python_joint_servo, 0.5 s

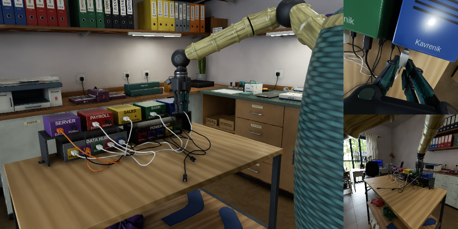R joints 138 48 25 93 -59 -67 41, 763 -471 146, 0 0 -100, -35 -94 0, 17. Torso joints 609. Base. Camera 132 565 398, 54 -81 -23, -84 -55 -2
arm.servo_j([2.408, 0.846, 0.442, 1.626, -1.028, -1.167, 0.713])
arm.gripper.move(0.017)
torso.move(0.609)
base.move(0.000, 0.000, 0.000)

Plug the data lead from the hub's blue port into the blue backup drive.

arm.servo_j([2.387, 0.833, 0.450, 1.588, -1.013, -1.171, 0.690])
arm.gripper.move(0.000)
